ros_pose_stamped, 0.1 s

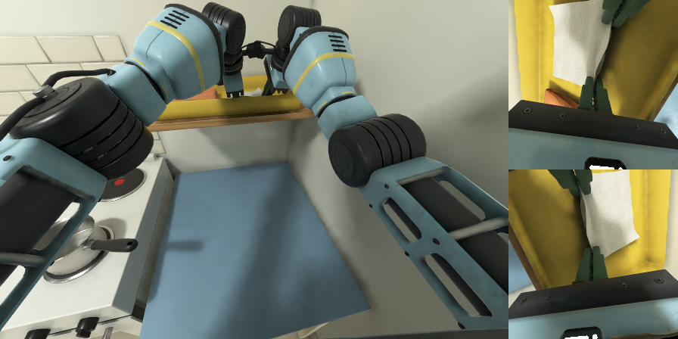R 735 -70 1227, 51 25 -82, 82 14 56, 3. L 724 26 1225, 56 -5 -83, -82 -13 -55, 4. Base. Head -3 40. Camera 154 -4 1402, 76 -4 -64, -5 -100 0
right_pose: {position: {x: 0.7346, y: -0.0700, z: 1.2274}, orientation: {x: 0.596, y: 0.745, z: 0.272, w: 0.127}}
right_gripper: {position: 0.0026}
left_pose: {position: {x: 0.7242, y: 0.0260, z: 1.2252}, orientation: {x: -0.713, y: 0.637, z: -0.237, w: 0.175}}
left_gripper: {position: 0.0039}
base: {forward: 0.0000, left: 0.0000, turn_left: 0.000}
head: {pan: -0.048, tilt: 0.700}

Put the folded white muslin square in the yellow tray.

right_pose: {position: {x: 0.7352, y: -0.0701, z: 1.2274}, orientation: {x: 0.596, y: 0.745, z: 0.272, w: 0.127}}
right_gripper: {position: 0.0006}
left_pose: {position: {x: 0.7240, y: 0.0259, z: 1.2249}, orientation: {x: -0.712, y: 0.636, z: -0.238, w: 0.176}}
left_gripper: {position: 0.0012}
